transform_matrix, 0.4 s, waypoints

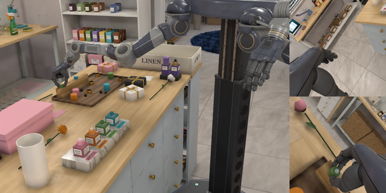R 519 -686 81, 2 -1 -100, 74 -68 2, 20, tips 15 27 124, 24 62 126, 6 62 126, -10 40 66, -21 39 59. L 356 400 350, 0 0 -100, -100 0 0, 96, tips 15 12 123, 21 -106 124, 4 -106 125, -13 -107 122, -28 -104 102. Base. Camera 1259 902 737, -59 -70 -40, -75 66 -3
right matrix: 0.675 0.737 0.017 0.519 0.738 -0.675 -0.012 -0.686 0.002 0.021 -1.000 0.081; gripper: 0.020; thumb: 0.015 0.027 0.124; index: 0.024 0.062 0.126; middle: 0.006 0.062 0.126; ring: -0.010 0.040 0.066; little: -0.021 0.039 0.059
left matrix: -0.001 -1.000 -0.002 0.356 -1.000 0.001 -0.001 0.400 0.001 0.002 -1.000 0.350; gripper: 0.096; thumb: 0.015 0.012 0.123; index: 0.021 -0.106 0.124; middle: 0.004 -0.106 0.125; ring: -0.013 -0.107 0.122; little: -0.028 -0.104 0.102
base: 0.000 0.000 0.000

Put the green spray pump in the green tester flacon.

right matrix: 0.675 0.738 0.016 0.519 0.738 -0.675 -0.012 -0.686 0.002 0.020 -1.000 0.081; gripper: 0.003; thumb: 0.017 0.045 0.119; index: 0.022 0.055 0.123; middle: 0.006 0.055 0.122; ring: -0.010 0.040 0.063; little: -0.020 0.039 0.056
left matrix: -0.001 -1.000 -0.003 0.356 -1.000 0.001 -0.003 0.400 0.003 0.003 -1.000 0.350
